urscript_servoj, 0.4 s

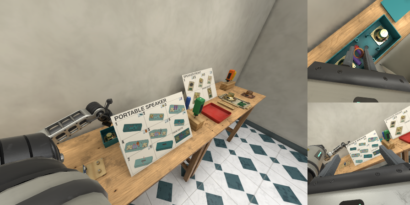R joints -25 40 59 139 -45 73 -26, 264 -243 404, 42 91 -7, 87 -42 -25, 110. L joints -31 52 28 113 -133 65 20, 365 495 93, 49 13 -86, 27 -96 0, 26. Torso joints 468. Base. Head 34 34. Camera 113 50 560, 68 47 -56, 57 -83 0
servoj([-0.4359, 0.6920, 1.0286, 2.4207, -0.7790, 1.2805, -0.4493]) # right
rq_move(0) # right
servoj([-0.5447, 0.9112, 0.4840, 1.9700, -2.3154, 1.1345, 0.3464]) # left
rq_move(196) # left
set_torso([0.468])
set_base([0.000, 0.000, 0.0000])
set_head([0.6006, 0.5999])

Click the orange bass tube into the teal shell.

servoj([-0.3479, 0.9547, 0.2090, 1.8449, -2.3145, 1.0264, 0.2750]) # left
rq_move(255) # left
set_base([0.000, 0.000, 0.0001])
set_head([0.6035, 0.6015])
